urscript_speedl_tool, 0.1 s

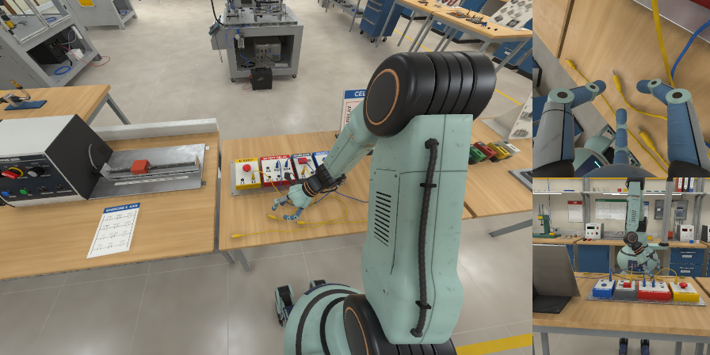R 61 662 319, -58 81 -9, 80 59 14, 51, tips 0 -34 147, 29 17 147, -29 17 147. Base. Camera 715, 0 81 58, 100 0 0

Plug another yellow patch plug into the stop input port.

speedl(in_tool([-0.003, -0.024, 0.034, 0.42, 0.54, 0.76]), a=5)
rq_move(160)
set_thumb([0.000, 0.000, 0.000])
set_index([0.000, 0.000, 0.000])
set_middle([0.000, 0.000, 0.000])
set_base([0.000, 0.000, 0.00])
